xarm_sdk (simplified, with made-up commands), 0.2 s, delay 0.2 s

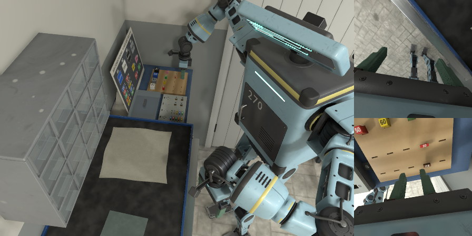R 110 -637 56, 0 1 -100, -51 -86 -1, 31. L 415 208 252, 0 0 -100, 0 -100 0, 110. Base. Camera 727 544 1098, -31 -61 -73, -91 41 5
right.set_servo_cartesian([109.9, -637.3, 55.8, -179.6, 0.3, -30.4])
right.set_gripper_position(238)
left.set_servo_cartesian([415.0, 207.6, 252.2, 179.9, -0.1, 0.1])
left.set_gripper_position(850)
base.move(0.0, 0.0, 0.0)

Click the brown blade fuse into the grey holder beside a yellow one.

right.set_servo_cartesian([91.2, -668.4, 36.6, -179.8, 0.3, -30.3])
left.set_servo_cartesian([415.0, 207.5, 251.3, 180.0, 0.0, 0.1])
base.move(-0.1, 0.0, 0.0)
